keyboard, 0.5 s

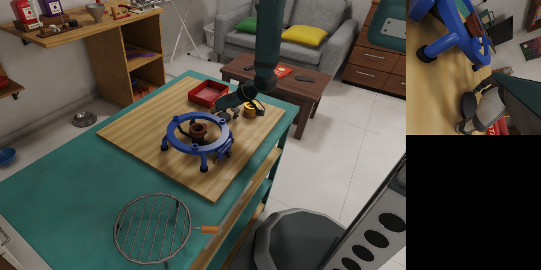R 92 577 794, -1 92 40, -100 -2 1, 49, tips 16 3 125, 15 90 126, 6 43 69. Camera 605, 1 65 76, 100 -2 0

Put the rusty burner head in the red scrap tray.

> a3 r29 s4 q1 x1 thumb -1 1 0 middle 0 -1 3
